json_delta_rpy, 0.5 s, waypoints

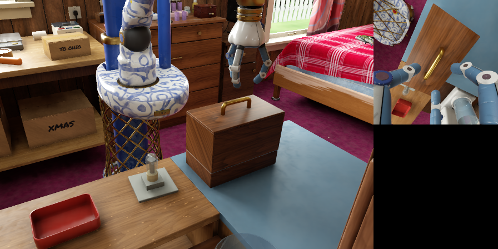R 509 172 274, 0 0 -100, 99 12 0, 58, tips 0 -37 147, 32 18 147, -32 18 147. Base. Camera 1169 -270 563, -80 34 -48, 39 92 1

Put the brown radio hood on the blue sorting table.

{"arm": {"position": {"x": 5.5, "y": -10.6, "z": -56.6}, "rotation": {"roll": 0.1, "pitch": -0.2, "yaw": 0.0}, "grip": 0.27, "thumb": {"thumb_x": 0.0, "thumb_y": 9.8, "thumb_z": 0.0}, "index": {"index_x": -9.3, "index_y": -5.5, "index_z": 0.0}, "middle": {"middle_x": 9.3, "middle_y": -5.5, "middle_z": 0.0}}}
